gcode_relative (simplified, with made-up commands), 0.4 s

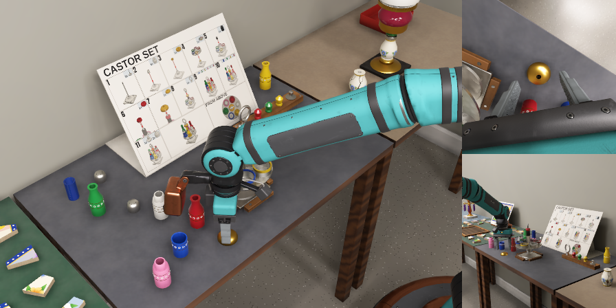R 420 486 45, 0 0 -100, -87 50 0, 68. Camera -358 830 1009, 68 -31 -66, -43 -90 -2

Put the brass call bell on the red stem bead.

G91 G1 X1.1 Y0.4 Z-14.8 A-0.3 B0.0 C0.2 S68.3
